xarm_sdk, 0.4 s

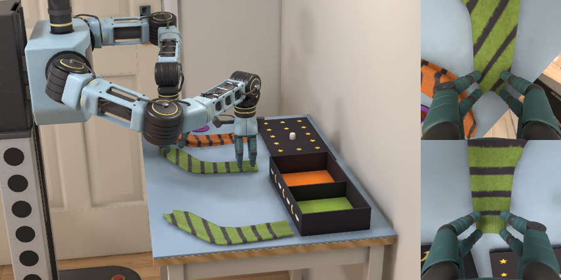R 538 -179 30, 0 0 -100, 9 100 0, 30, tips 19 -23 131, 19 23 131, -19 23 131, -19 -23 131. L 337 -37 30, 0 0 -100, -87 -49 0, 30, tips 19 23 131, 19 -24 131, -19 -23 131, -19 23 131. Base. Camera 232 -1957 861, 11 91 -39, 99 -13 -3
right.set_servo_cartesian([537.5, -179.1, 30.2, -179.8, -0.2, 175.0])
right.set_gripper_position(226)
right.move_thumb(18.5, -23.2, 131.3)
right.move_index(18.6, 22.7, 130.7)
right.move_middle(-18.6, 23.3, 131.2)
right.move_ring(-18.6, -23.3, 130.9)
left.set_servo_cartesian([337.1, -36.7, 30.4, 179.9, 0.3, -60.6])
left.set_gripper_position(229)
left.move_thumb(18.9, 22.7, 131.1)
left.move_index(18.6, -23.5, 131.3)
left.move_middle(-18.6, -23.3, 131.4)
left.move_ring(-18.6, 22.8, 131.3)
base.move(0.0, 0.0, 0.0)

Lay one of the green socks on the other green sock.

right.set_servo_cartesian([537.9, -178.6, 17.8, -179.6, -0.2, 175.0])
right.move_thumb(18.5, -23.1, 131.6)
right.move_index(18.6, 23.1, 130.8)
right.move_middle(-18.6, 22.8, 131.6)
right.move_ring(-18.6, -23.5, 130.6)
left.set_servo_cartesian([337.6, -37.5, 20.7, 179.8, 0.4, -60.4])
left.move_thumb(18.9, 22.6, 131.2)
left.move_index(18.6, -23.6, 131.4)
left.move_middle(-18.6, -23.2, 131.4)
left.move_ring(-18.6, 22.7, 131.4)
base.move(0.0, -0.1, 0.0)
